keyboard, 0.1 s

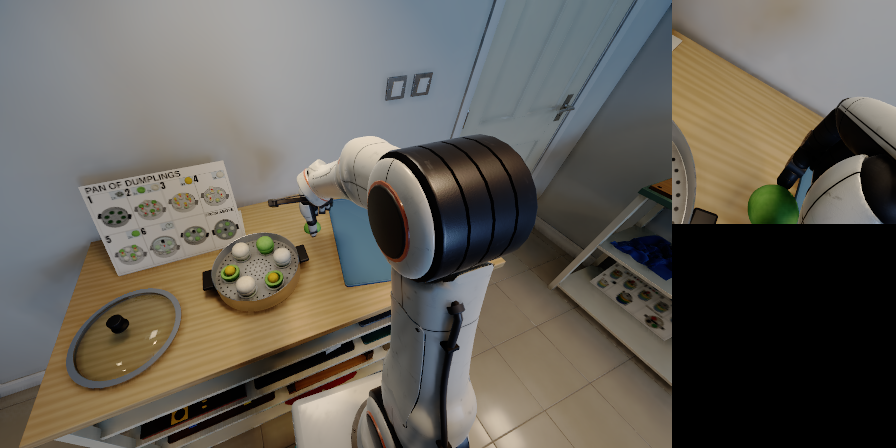R -79 609 625, 1 100 1, -17 -1 98, 28, tips 21 31 176, 21 100 178, 9 61 98, -14 58 87, -30 57 79. Base. Camera 748, 0 70 72, 100 0 0

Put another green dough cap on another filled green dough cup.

> a22 s12 q1 x15
